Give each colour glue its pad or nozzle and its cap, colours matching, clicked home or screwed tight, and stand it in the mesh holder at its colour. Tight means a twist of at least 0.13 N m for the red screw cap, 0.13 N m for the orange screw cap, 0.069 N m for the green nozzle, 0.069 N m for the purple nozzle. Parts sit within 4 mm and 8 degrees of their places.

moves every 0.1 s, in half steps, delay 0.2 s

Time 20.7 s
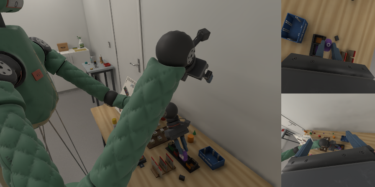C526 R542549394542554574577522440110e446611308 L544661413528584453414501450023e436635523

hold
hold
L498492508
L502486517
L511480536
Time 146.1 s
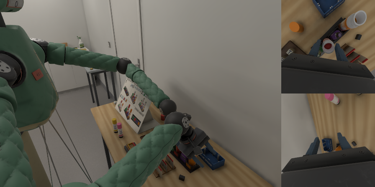C526 R559637380559581497425553460059e439590290 L544663436529595486455500411047e461583549

L493432504499498498500
L485444510499494498500
L465462522495488495500
L441472536492482492500
L418482551489476487500e466512574
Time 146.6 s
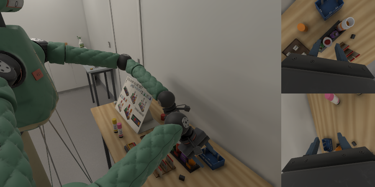C526 R559637380559581497425553460059e439590290 L542651437531594486458500409047e462577552

L404488559487470486500
L398494564485468486507
L399498570483468487500
L403496578484466492500
L407498585485464496500e426536584
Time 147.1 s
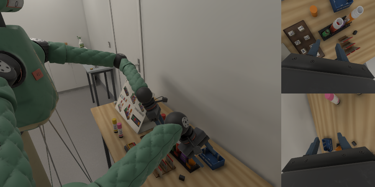C526 R559637380559581497425553460059e439590290 L520648451546588485480493402054e451581574

L410498590486464498500e423530581
L412498597485462500500e416526581
L415496602487462503500e413520580
L421496603487462503500e412512576
L422498608488462505500e408506575
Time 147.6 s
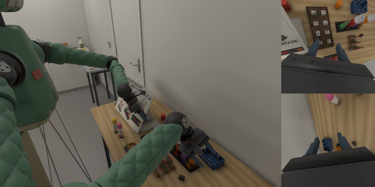C526 R559637380559581497425553460059e439590290 L497647474553584489512479403054e430590597

L424498608490464506500e406498572
L425502611494466507500e405492568
L426504609496468507500e406486564
L425506611498470508500e403480561
L422508614500472508500e399472560
